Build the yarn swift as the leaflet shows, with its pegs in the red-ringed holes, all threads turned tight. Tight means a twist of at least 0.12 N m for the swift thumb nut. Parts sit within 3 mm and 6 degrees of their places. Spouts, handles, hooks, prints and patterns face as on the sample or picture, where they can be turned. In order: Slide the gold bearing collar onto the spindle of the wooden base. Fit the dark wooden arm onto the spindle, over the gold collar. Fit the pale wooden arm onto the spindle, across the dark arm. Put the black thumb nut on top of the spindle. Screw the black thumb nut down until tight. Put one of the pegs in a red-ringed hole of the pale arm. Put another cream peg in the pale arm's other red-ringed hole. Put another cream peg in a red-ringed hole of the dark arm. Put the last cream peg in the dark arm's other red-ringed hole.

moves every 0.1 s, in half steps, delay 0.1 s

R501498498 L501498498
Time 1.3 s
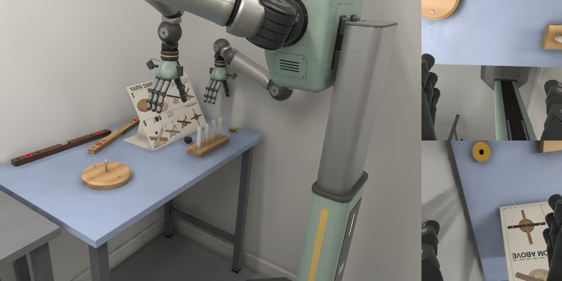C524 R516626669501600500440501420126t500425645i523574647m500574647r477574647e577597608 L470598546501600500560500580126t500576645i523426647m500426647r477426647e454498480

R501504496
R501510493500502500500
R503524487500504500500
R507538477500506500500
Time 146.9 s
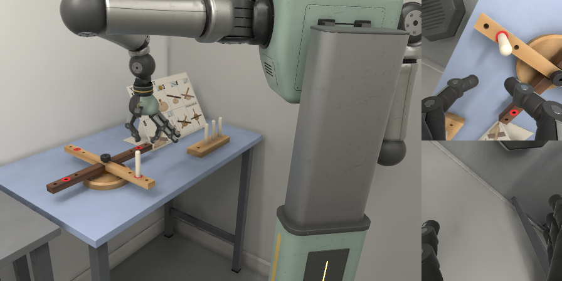C524 R619647579500600501402500482126t500425645i523574647m500574647r477574647e637609493 L457618520501600502401501513031t500525645i523397629m500476647r477399631e434521455

L554492588499506502500
L554496585500506500500
L554496585500506500500
L554498585500508500500
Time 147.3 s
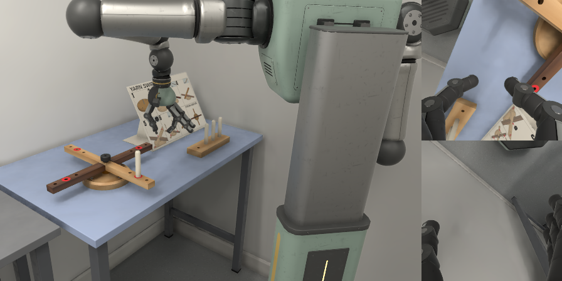C524 R618647579500600500402501482126t500425645i523574647m500574647r477574647e637609493 L466617537501600501401501516031t500525645i523397629m500476647r477399631e429525475

L555500586502508501500e507508621
L555502586502506501500e517496622
L554500588500506500500e526480621
L554502585500506500500e532470617
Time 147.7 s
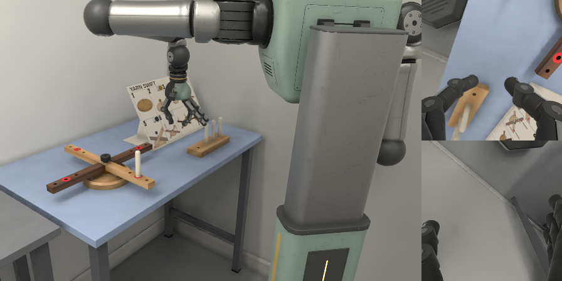C524 R618647579500600501402501482126t500425645i523574647m500574647r477574647e637609493 L478618557501600501402500522031t500525645i523397629m500476647r477399631e430527502

Re499500502 L552502584502506501500e543462610
L552504584502506501500e548472601
L554506585500506500500
L554508585500506500500
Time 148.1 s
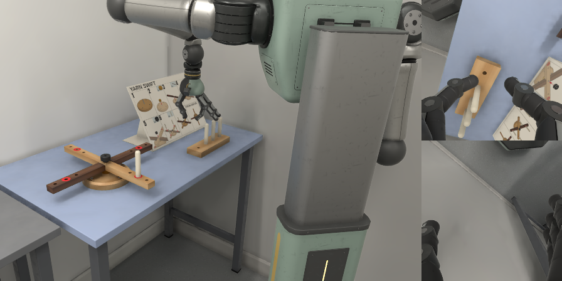C524 R619647579500600500402500482126t500425645i523574647m500574647r477574647e637609493 L489619576500600501404500526031t500525645i523397629m500476647r477399631e439520526

L552510584500506500500
L549514578500506500500
L547518571502506501500
L536522554502506501500
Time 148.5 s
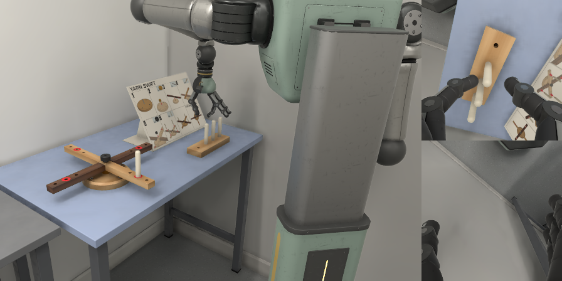C524 R619647579500600500402500482126t500425645i523574647m500574647r477574647e637609493 L501623597500600500405500531031t500525645i523397629m500476647r477399631e455522548

L524524536
L511522518501502498500
L502518504
L498510496502502501500
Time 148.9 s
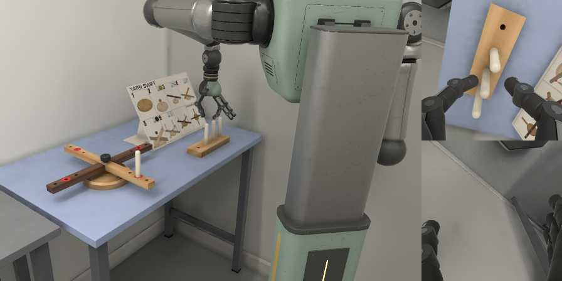C524 R619647579500600500402500482126t500425645i523574647m500574647r477574647e637609493 L504628602500600500406500533031t500525645i523397629m500476647r477399631e460525552

hold
hold
hold
L498506499500498500500
L496518499
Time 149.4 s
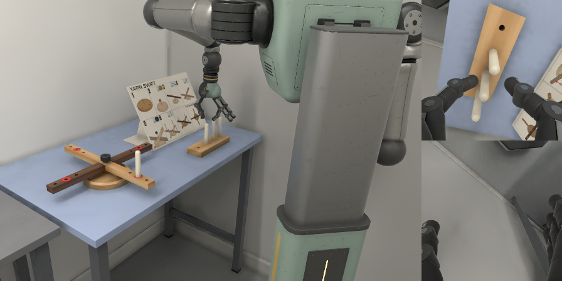C524 R619647579500600500402500482126t500425645i523574647m500574647r477574647e637609493 L504629602499600500406499534031t500525645i523397629m500476647r477399631e460526552

L497532497
L498540499500498497500e506516502
L498542499
L498538499500500500500t500499500m500502500r500498498
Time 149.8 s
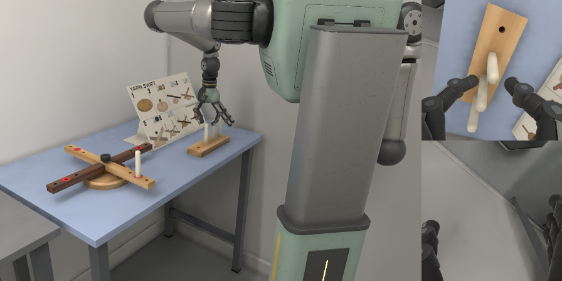C524 R619647579500600501402500482126t500425645i523574647m500574647r477574647e637609493 L503636602500600500405501532031t500525645i523397629m500476647r477399631e462530553

L501528498t500495500m500505500
L501518498m500505500
L501510498t500495500m500505500r500498498
L501508496t500495500m500505500
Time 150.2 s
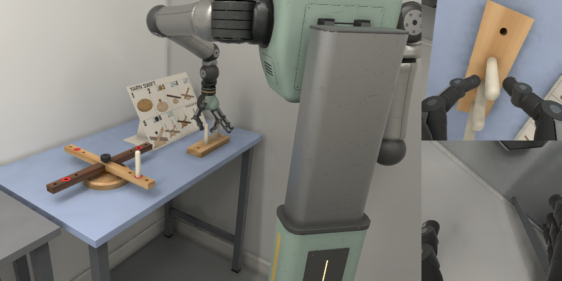C524 R619647579500600500402500482126t500425645i523574647m500574647r477574647e637609493 L503642602500600499405500532023t500521645i523397629m500480647r477399631e463533553

Lt500495500m500505500
Lt500495500m500505500
Lt500495500m500505500
Lt500496498m500508497
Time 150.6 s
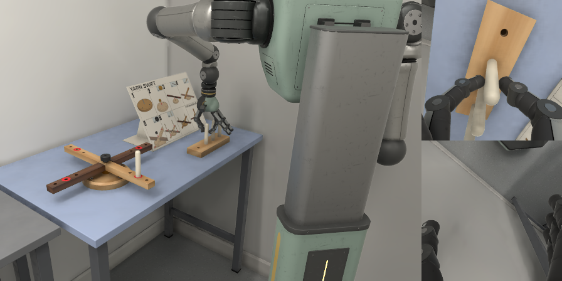C524 R619647579500600500402500482126t500425645i523574647m500574647r477574647e637609493 L503643602500600500405500532014t500517645i523397629m500485647r477400631e463533553

L501498498t500486493i500503502m500523488r500501500
Lt500476487i500506505m500537477r500503503
Lt500473485i500506505m500539474r500506505
L501490498i500506505r500506504
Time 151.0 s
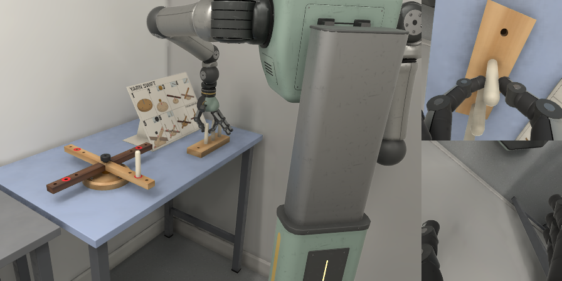C524 R619647579500600500402500482126t500425645i523574647m500574647r477574647e637609493 L503643602500600500405500532010t500515644i523400632m500487646r477403634e463533553

L501482498i500506505m500539475r500506504
L500476497i500507505r500504503
L500472497i500507505r500507504
L493462496
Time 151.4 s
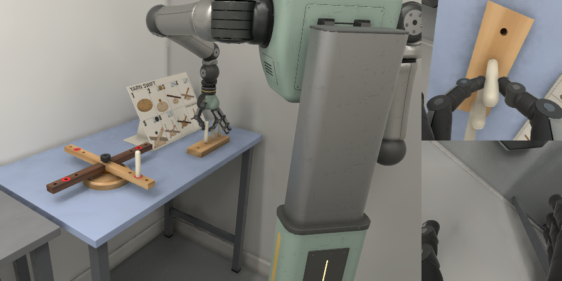C524 R619647579500600500402500482126t500425645i523574647m500574647r477574647e637609493 L503640602500600500405500532010t500514644i523408638m500487646r477409639e462531553

L484454491t500475487i500505503r500503502
L461452480i500503502r500504502
L435452471
L418460464i500502501r500503501
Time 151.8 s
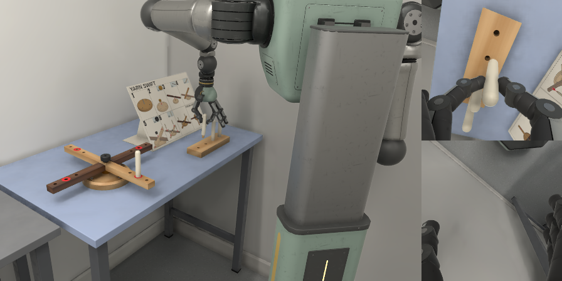C524 R619647579500600500402500482126t500425645i523574647m500574647r477574647e637609493 L497630599500600500405500532010t500514644i523413641m500487646r477415642e454525546

L410470461i500501500r500503501e445478441
L407478461e448482438
L405482461500500500500i500502501r500504502e449486433
L407486461i500504502e458488435
